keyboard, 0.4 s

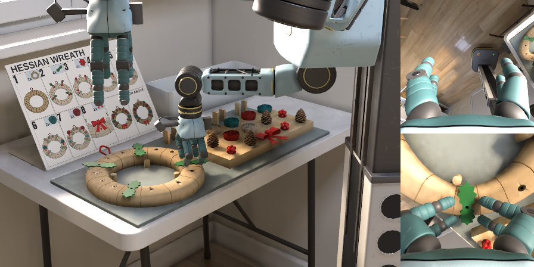R -32 713 1559, 0 100 0, -24 0 97, 35, tips 19 -26 110, 19 26 110, -19 25 110, -19 -26 110. L -137 312 985, 0 100 0, -5 0 100, 112, tips 19 66 131, 19 -66 131, -19 -66 131, -19 66 131. Base. Camera 754, 0 37 93, 100 1 0

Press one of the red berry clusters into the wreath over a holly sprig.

R> a1 r35
